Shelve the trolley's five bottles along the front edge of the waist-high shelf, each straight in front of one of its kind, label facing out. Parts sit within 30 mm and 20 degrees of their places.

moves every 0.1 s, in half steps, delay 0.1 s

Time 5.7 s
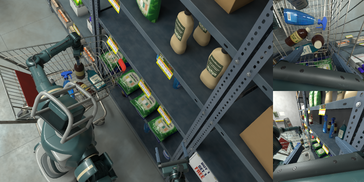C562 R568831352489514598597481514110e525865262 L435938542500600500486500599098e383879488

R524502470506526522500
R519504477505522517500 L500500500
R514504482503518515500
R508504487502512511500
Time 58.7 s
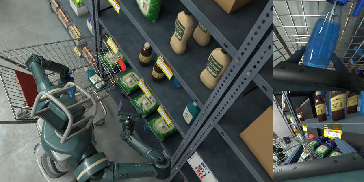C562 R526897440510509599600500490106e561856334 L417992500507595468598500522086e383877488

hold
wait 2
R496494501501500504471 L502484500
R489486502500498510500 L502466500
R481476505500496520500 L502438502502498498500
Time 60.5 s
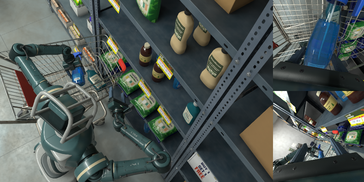C562 R503869444490514599573569498077e560844337 L443930502532590471594473520084e371842481

R476484498496496520500 L577414480491508482500
R486492499497496514500 L580416474489506482500
R491498502498498510500 L579420468489506484500
R498498502 L578422462491506484500
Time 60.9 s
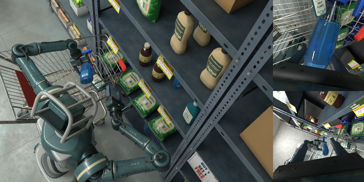C562 R499866444486515598563578498077e559843339 L459912497541583463591463518084e371845482

L577424458493504484500
L578424454495502485500
L576428451495500485500
L575430449499498486500
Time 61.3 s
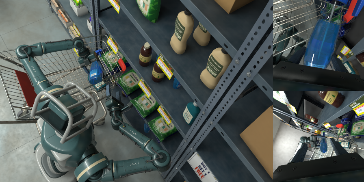C562 R499866444486515598562579497077e559844339 L475896488548577458587454517084e376852486

L573430447501496486500
L567434446505494487500
L558440450508492489500
L546446460512490492500
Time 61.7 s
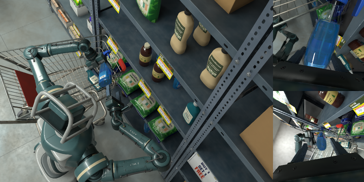C562 R499866444486515598562579497077e559844339 L490882477557573462582446520084e384860491

L534452472514490492500
L519464483511492494500
L510474492507496497500
L503486496
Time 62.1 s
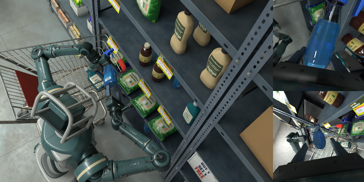C562 R499866444486515598562579497077e559844339 L496873471563573472578440521084e392865495

L500494500
hold
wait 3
R500502498 L498498498
hold
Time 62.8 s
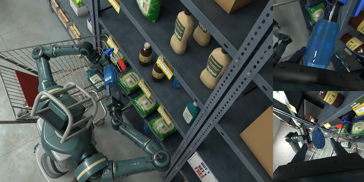C562 R499866444486515598562579497077e559844339 L496873471563573473578440521084e394865495

hold
R500500500
hold
R500500502
R496502511500500502500
R491506527
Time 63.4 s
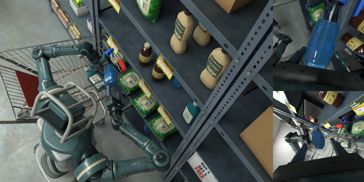C562 R499866444486515598562579497077e559844339 L496873471563573473578441520084e394865495

R485510546
R483510560e484500564
R484510564
R487510561
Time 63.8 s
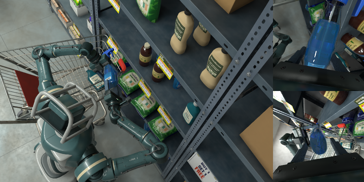C562 R496868455485515598561579497077e557845349 L496873471563573473578441520084e394865495

R490508551
R492506541
R495504528
R497502518500500500460
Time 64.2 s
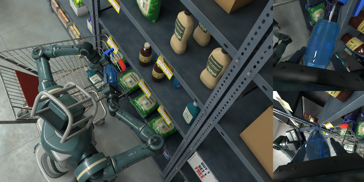C562 R494870466485515598561579497077e554847359 L496873471563573473578440520084e394865495

R498500510500500500460
R499500506500500500464
hold
hold
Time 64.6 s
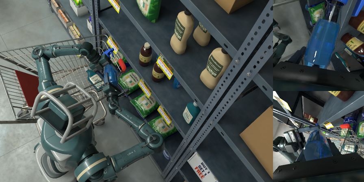C562 R494870468486515598561579497052e553847361 L496873471563573473578440520084e394865495

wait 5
R498498500
hold
hold
L500500500500500500524
hold
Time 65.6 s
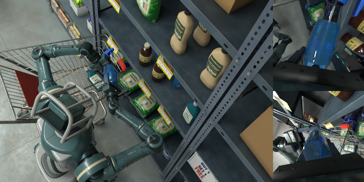C562 R494870468486515598561579497051e553847361 L496873471563573472578440520086e394865495

hold
hold
hold
hold
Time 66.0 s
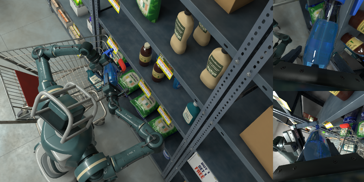C562 R493870468485516598561579496050e553846362 L496872471563573472578440520110e394865495

L494494501
L484482507
L469464514
L454446520
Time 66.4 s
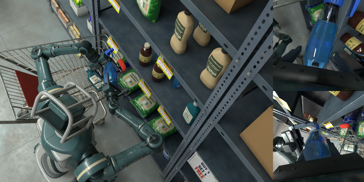C562 R494870468485516598561579496050e553846362 L494870472563573472578440520110e393864495

L452444517502498498500
L459452513505496497500
R500496500499502516500 L467468500509490496500
R500496500494506542500 L470478486518484493500
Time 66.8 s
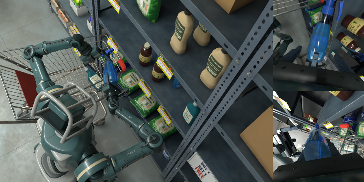C562 R493870468485516598560580496050e553846362 L485859475565572476576439521110e385858492

R500496498491512568500 L472486478520482492500
R498498498489516592500 L473490481518482491500
R496498499486518605500 L480494488515486495500e465480471
R498496500486518609500e490598498 L489496494511490496500
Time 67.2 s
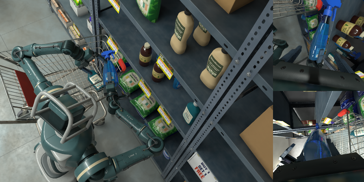C562 R494870468486516598508599485050e554858361 L479856472571570495570431521110e372850484

R498496500486516609500 L496498497506494499500
R498496500486516609500
R498496500486518609500 L500500500500500500500
R498494500486518607500e457596502
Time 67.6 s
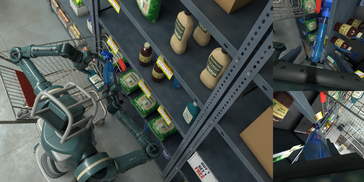C562 R494870468485517598433571478050e551879360 L478856471572570500568430521110e370849482

R496494499488518610500
R498494500486518609500 L500500498
R498496500486516607500e433580508
R498494500486518609500
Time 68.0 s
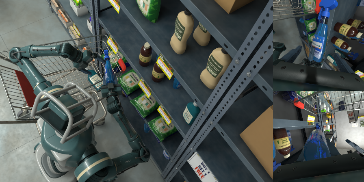C562 R494870468486516598401497486050e539899362 L478856471572570500568430521110e370848482

R500496500488516597500
R498494500491512582500
R498496500494508556500
R498496500497504526500
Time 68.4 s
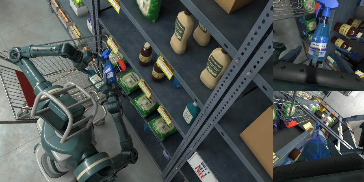C562 R494870468485516598424435499050e524912364 L478856471572570500568430521110e370848482

hold
hold
hold
L514512501
L530528502498500500500
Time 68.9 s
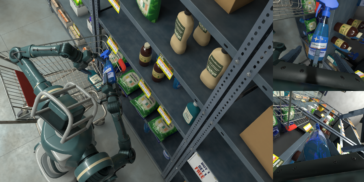C562 R494870468485516598428431501050e521914365 L478856471572570500568430521110e370848482

L546546503498500502500
L557554503
L555554500
L545546498
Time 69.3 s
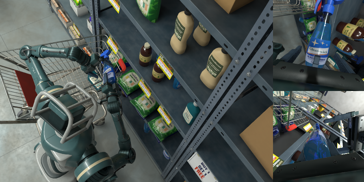C562 R494870468485516598428431501050e521914365 L489866472572570499568430522110e380855489

L531532498
L520520500500500500461
L510510500
L504504499
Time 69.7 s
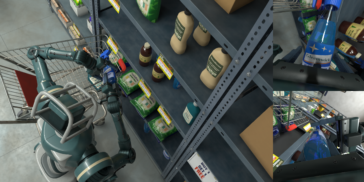C562 R494870468485516598428431501050e521914365 L495872472572570499568430523101e388862493

hold
hold
hold
R500496498504500501526
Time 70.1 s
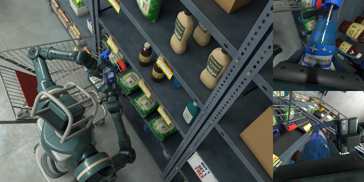C562 R494870468485516598428431501051e521914365 L495873472572570499568430523086e389863494

hold
R500498498
hold
hold
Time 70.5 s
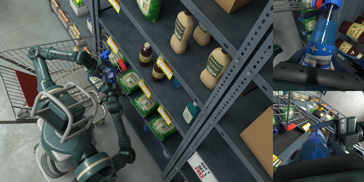C562 R494870468485515598428431499075e521914364 L495873472571570499568431523084e389863494

hold
hold
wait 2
R501498484
R504496466
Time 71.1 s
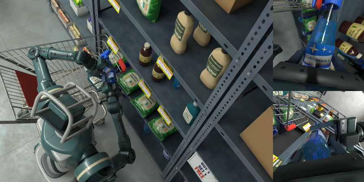C562 R494870467485515598428431499076e521914364 L495873472572570499568430523084e389863494

R509490443
R512488425
R513488419
R512490425498502498500 L500498502502500500500
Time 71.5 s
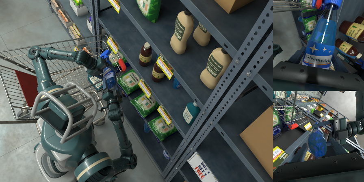C562 R495868454485514598428431499076e524916358 L495873472572570499568430523084e389863494

R510494447499506494500 L500496512506500501500
R508498471500510488500 L499494526510500500500
R506504491499516482500 L498494544518502499500
R509508498498522477500e500496512 L497494560527504499500
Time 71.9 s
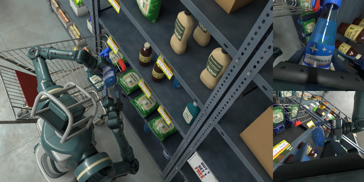C562 R497867444492516598424435504076e526918351 L495873476571570503569430519084e389863494

R508512501499524473500 L497494571531504498500
R508518501501524472500 L498494573535504498500
R508524501501524472500 L497492571537504499500
R510530502501524472500 L498492567537506497500
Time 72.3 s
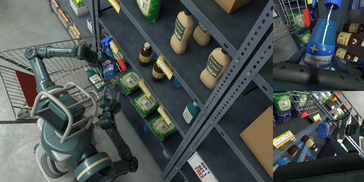C562 R499870445512515598415451518076e525918353 L495872491572567517568427499084e386860492

R511536504502524470500 L496488562537506497500
R513542505502524470500 L496488556537504497500
R517550505506522471500e491516470 L498488553535504496500
R521560506508518471500e496518455 L499490549535506496500
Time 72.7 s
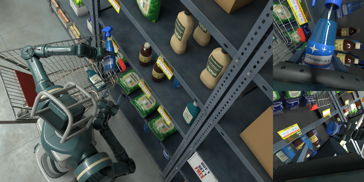C562 R502878446532509594411470533076e521921351 L495870504574559532567429476084e382858490

R527574507513510472500e503516431 L500488545538506495500
R531582506519498477500e512510415 L498488542538504495500
R534574502520484490500e525498411 L501488539537504497500
R539554499518472499500 L501488537537504499500
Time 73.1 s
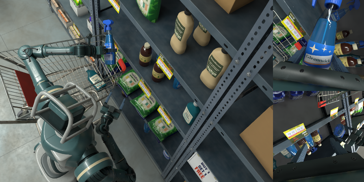C562 R507894447536493593407484534076e522924337 L495868514577546543563437455084e378855488

R542528492513466505500 L502488535537504499500
R544508484507464505500 L500486531535504496500
R549488477494470499500 L501486527537506499500
R552476473483478491500e601398462 L503486525537506499500
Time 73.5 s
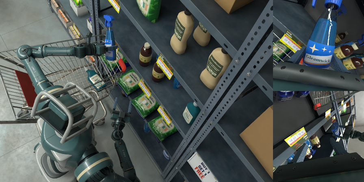C562 R517900445513487598403479510076e530919321 L496866521579532552561450438084e377853487

R543476478479490484500 L506486523537504499500
R530488483475500481500 L505488519536504501500
R516498489479504482500 L505486515536506501500
R509502494485504485500 L506486513536506501500
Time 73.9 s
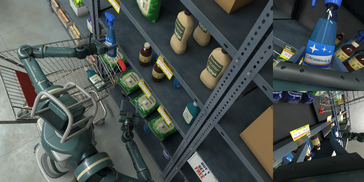C562 R525896440506502600401492507076e548899316 L497864526581518556558470425084e377853487

R507506495488504488500 L508488512534504502500
R503506496491504492500 L508490510532504504500
L507490507528504503500
L505492505522504502500
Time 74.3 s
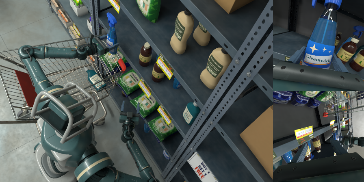C562 R526897439510509599400500510076e552892317 L499862528583505556556490418084e378855488

L504494503514502501500
L504496503510502500500
hold
hold
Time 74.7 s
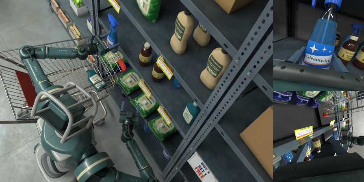C562 R526897440510509599400500510076e552892317 L500861529584500555555499416084e378856488

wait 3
L498494498
hold
L500494498
hold
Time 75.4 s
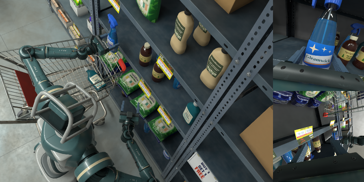C562 R526897440510509599400500510076e552892317 L499861529584500554554499416084e378856488

hold
hold
L515498507502500498500
L532498516
L555500531503502496500
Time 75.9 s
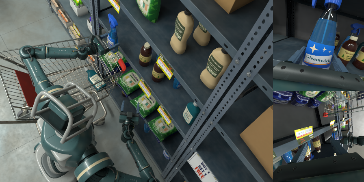C562 R526897439510509599400500510076e552892317 L501861529584500555555500416084e379857489

L570498540505502497500
L575500543503502496500
L571500542503502496500e578540521
L564502539e570522517
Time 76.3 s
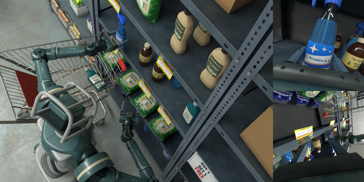C562 R526897440510509599400500510076e552892317 L514862537584498554554500416084e393870494

L553504534e561518511
L538514523
L522522512
R500500500 L509522506
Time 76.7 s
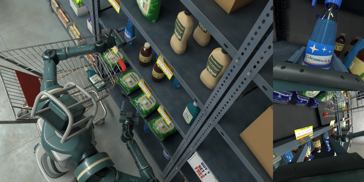C562 R526897440510509599400500510076e552892317 L526864544585497553553500415084e406875497

L504516503
L502508500
hold
hold
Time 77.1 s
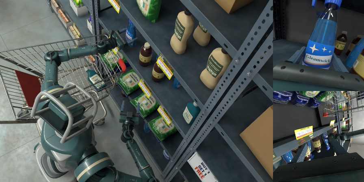C562 R526897440510509599400500510076e552892317 L527867545584497554554500416084e408877496

L500506498500500500522
hold
hold
hold
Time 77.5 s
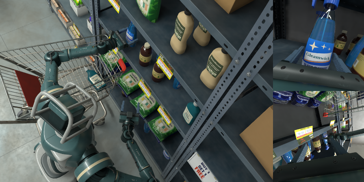C562 R526897440510509599400500510076e552892317 L527868545584497553554500416099e408878496

L498500500
L487500492
L471500482
L447502468
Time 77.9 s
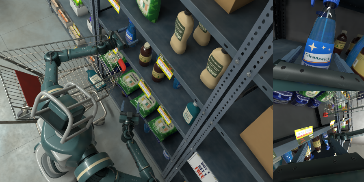C562 R526897440510509599400500510076e552892317 L527868544584497554554500416106e407878496

L431504456500500502500
L429506454495496505500
L436510461488492508497
L442520471482486511500
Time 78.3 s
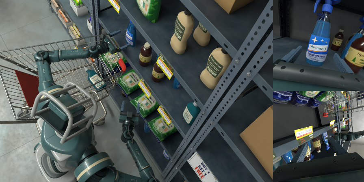C562 R526897440510509599400500510076e552892317 L513869536584498555555500416106e393872494

L447530480477482514500
L450540484472480517500
L453546489470478517500
L455550491469478514500
